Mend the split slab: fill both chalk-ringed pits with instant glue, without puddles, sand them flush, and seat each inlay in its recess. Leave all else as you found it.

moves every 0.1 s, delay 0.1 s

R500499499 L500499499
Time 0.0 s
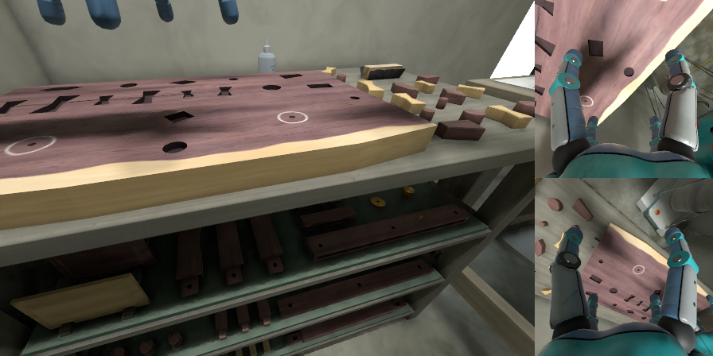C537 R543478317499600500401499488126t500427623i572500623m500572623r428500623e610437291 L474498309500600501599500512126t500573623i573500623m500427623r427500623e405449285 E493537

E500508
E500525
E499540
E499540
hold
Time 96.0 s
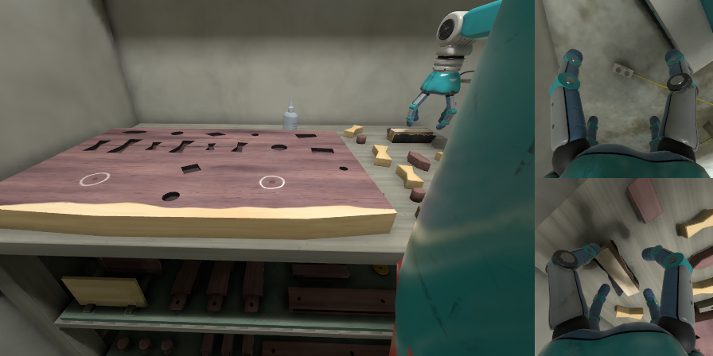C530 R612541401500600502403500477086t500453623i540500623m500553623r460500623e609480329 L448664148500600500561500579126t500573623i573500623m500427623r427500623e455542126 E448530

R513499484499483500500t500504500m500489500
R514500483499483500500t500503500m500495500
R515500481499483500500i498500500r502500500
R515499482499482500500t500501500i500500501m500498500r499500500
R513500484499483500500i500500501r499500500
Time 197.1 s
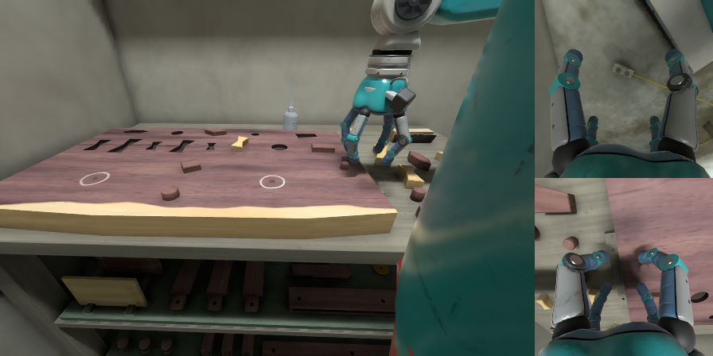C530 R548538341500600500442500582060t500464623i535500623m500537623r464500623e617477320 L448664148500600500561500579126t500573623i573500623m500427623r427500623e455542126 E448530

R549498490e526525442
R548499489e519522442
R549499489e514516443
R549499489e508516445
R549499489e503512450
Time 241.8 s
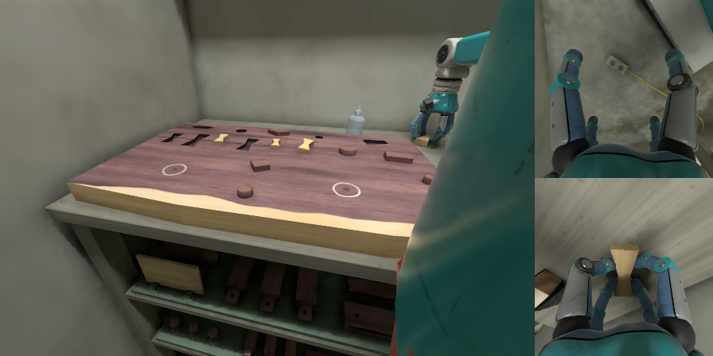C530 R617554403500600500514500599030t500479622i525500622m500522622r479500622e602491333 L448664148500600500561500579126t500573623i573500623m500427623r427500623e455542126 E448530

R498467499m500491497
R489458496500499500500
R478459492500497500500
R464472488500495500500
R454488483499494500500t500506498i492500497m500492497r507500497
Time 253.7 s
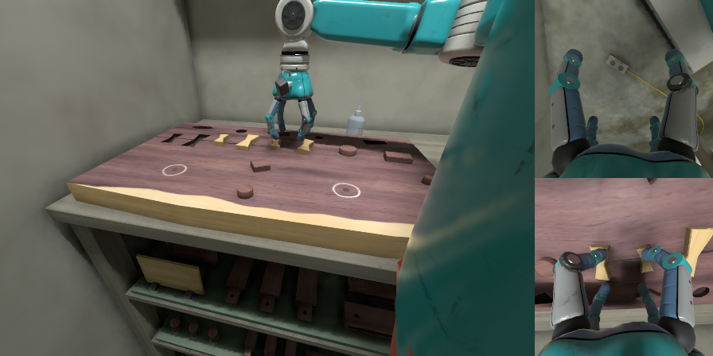C530 R516539371499600498458502591065t500461623i539500623m500539623r461500623e580491346 L448665148500600500561500579126t500573623i573500623m500427623r427500623e455542126 E448530

R553499491e546481476
R552499491500502499500e542494472
R552500490499503499500e539501469
R553500491500503499500
R554499491500503499500
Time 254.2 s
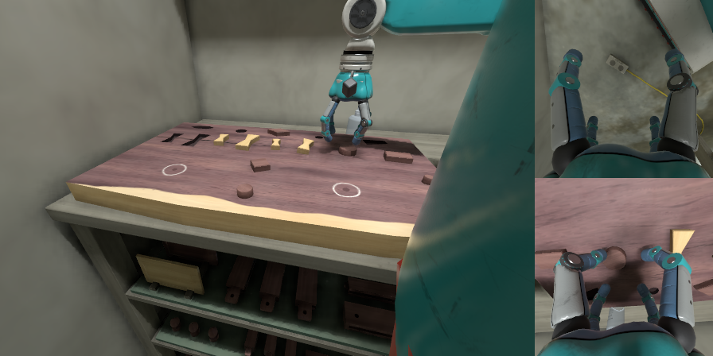C530 R545539366499600498462502593064t500461623i539500623m500539623r461500623e605484332 L448664148500600500561500579126t500573623i573500623m500427623r427500623e455542126 E448530

R555499491500503499500
R555499491500503500500
R554499492500503500500
R554499492501503499500
R554499491501503499500
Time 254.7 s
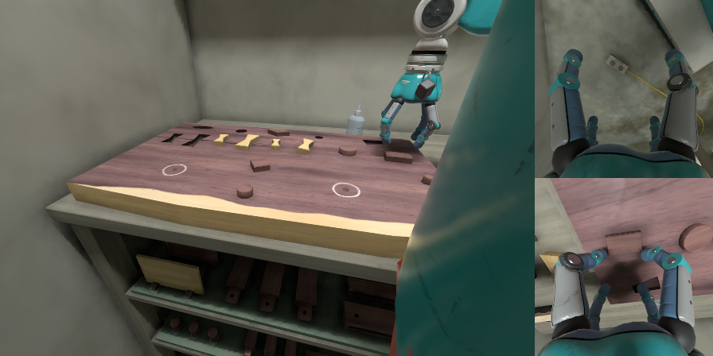C530 R575539362499600499467501595064t500461623i539500623m500539623r461500623e622487310 L448664149500600500561500579126t500573623i573500623m500427623r427500623e455542126 E448530

R554499491500503499500
R553500492500503499500e509512467
R549506493500503499500e505515472
R543513493500503500500
R529518495
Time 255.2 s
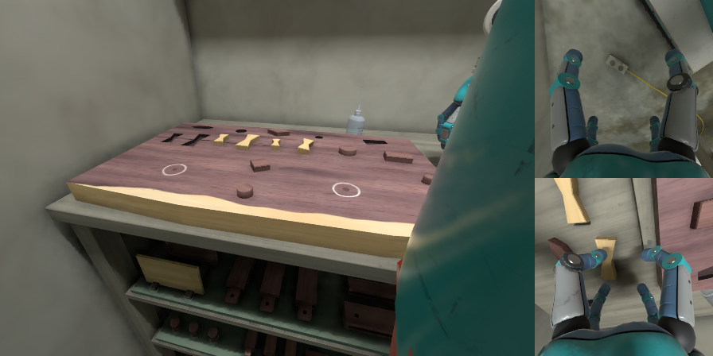C530 R604541357499600500473500596064t500461623i539500623m500539623r461500623e629491291 L448664149500600501561500579126t500573623i573500623m500427623r427500623e455542126 E448530

R514522497
R504516500500500499500
hold
hold
hold
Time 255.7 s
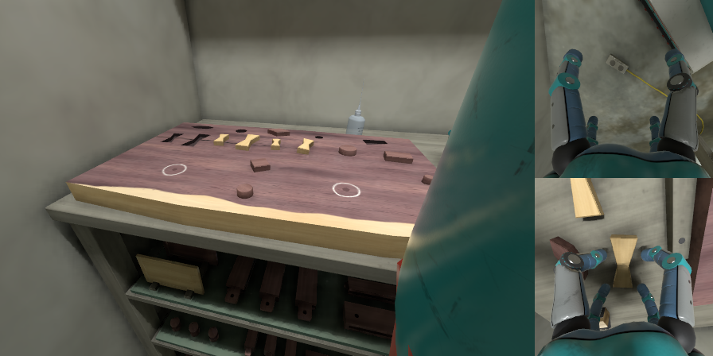C530 R610548356500600500474500597064t500461623i539500623m500539623r461500623e629494287 L448664149500600500561500579126t500573623i573500623m500427623r427500623e455542126 E448530

R500499500
hold
hold
hold
hold
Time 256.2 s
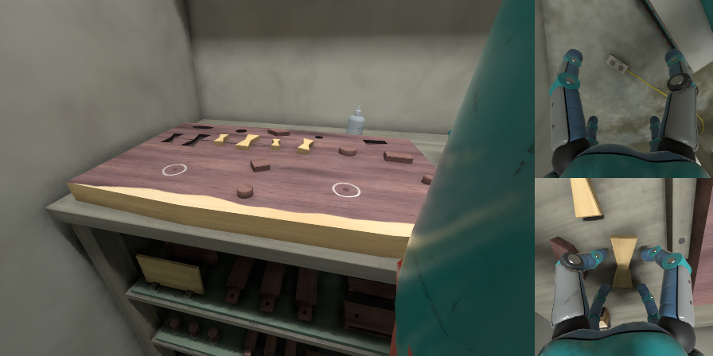C530 R610548356500600500474500597064t500461623i539500623m500539623r461500623e629494287 L448664148500600500561500579126t500573623i573500623m500427623r427500623e455542126 E448530

R499499500
hold
hold
hold
R500505499500501500500t500505500i495500500m500495500r505500500
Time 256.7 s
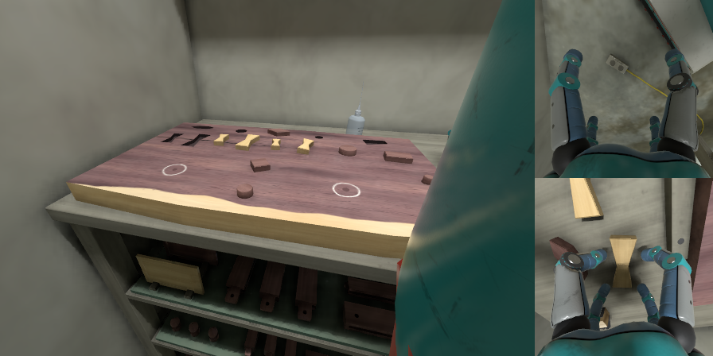C530 R609548356500600500474500597064t500461623i539500623m500539623r461500623e629494287 L448664149500600500561500579126t500573623i573500623m500427623r427500623e455542126 E448530

R500510499500503500500
R500512499t500505500i495500500
R500510499t500505500i495500500m500495500r505500500
R500505500t500505500i495500500m500495500r505500500
R500501500t500505500i495500500m500495500
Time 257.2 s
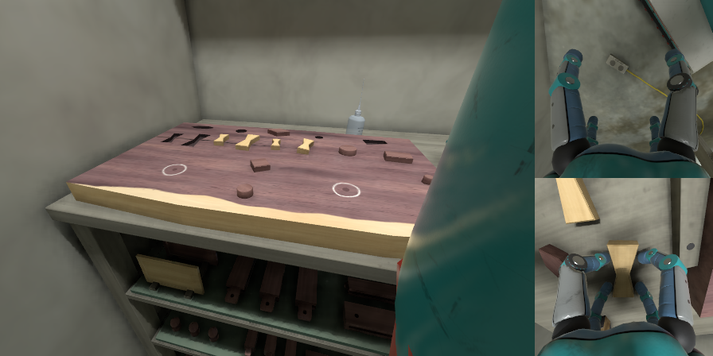C530 R609554356500600500477500597051t500468623i533500623m500533623r467500623e629496286 L448664149500600500561500579126t500573623i573500623m500427623r427500623e455542126 E448530

Rt500505500i495500500m500495500r505500500
Rt500505500i495500500m500495500r505500500
Rt500505500i495500500m500495500
Rt500503500i498500500m500495500r505500500
Rt500499500i500500499m500495500r505500500
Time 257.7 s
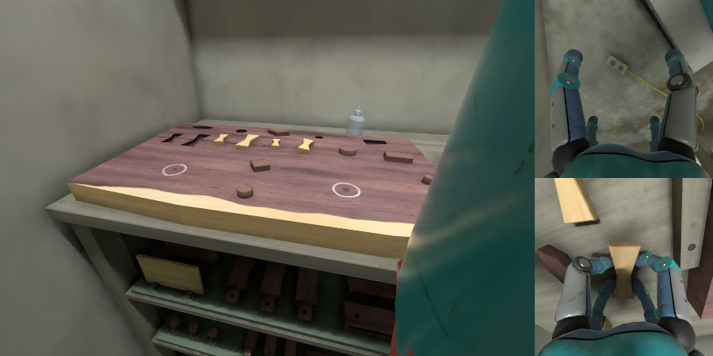C530 R609554356500600500477500597038t500474623i527500624m500526623r473500623e629497286 L448664149500600500561500579126t500573623i573500623m500427623r427500623e455542126 E448530

Rm500495500
Rt500503499i495500499m500497499r502500499
Rt500508497i490500497m500493497r506500497
Rt500509497i488500497m500492496r508500497
Ri490500497
hold
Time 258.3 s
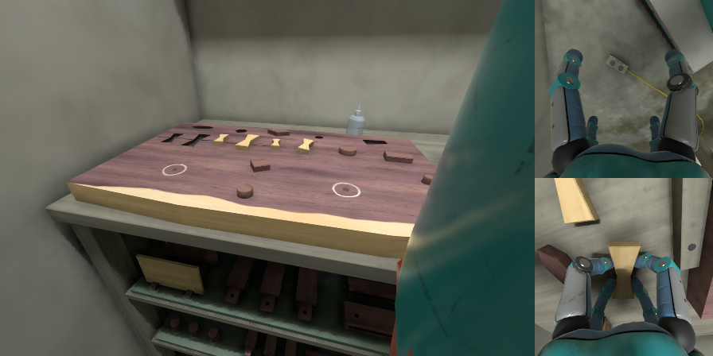C530 R609554356500600500477500597033t500476623i525500623m500523622r476500622e629497286 L448664149500600500561500579126t500573623i573500623m500427623r427500623e455542126 E448530

hold
R500482500t500507498m500492497r508499497
R498465501i491499497r508499497
R488458502i490499497r508499497
R477459504500499500500t500508497i490499497r508499497
R463472507500498500500i490499497m500491497r509499497
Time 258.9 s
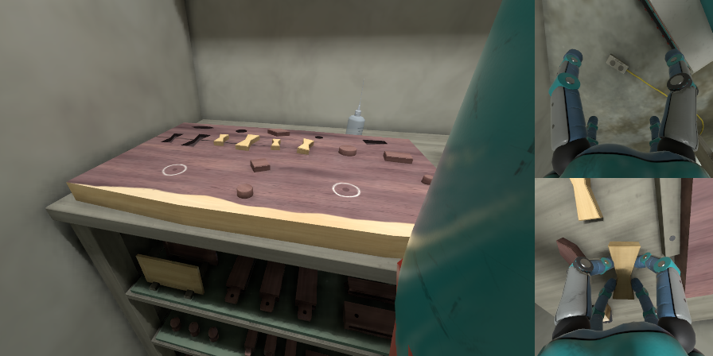C530 R607542356500600500477500597033t500476623i525500623m500522622r477500622e630492288 L448664149500600501561500579126t500573623i573500623m500427623r427500623e455542126 E448530

R451488509500497500500i490499497r509499497
R446497510500497500500i489499496r509499497
R446499510500497500500i489499496r509499497
R446499510t500508497i489499496r509499497
R446499510500498501500t500509497i488499496m500490496r509499497
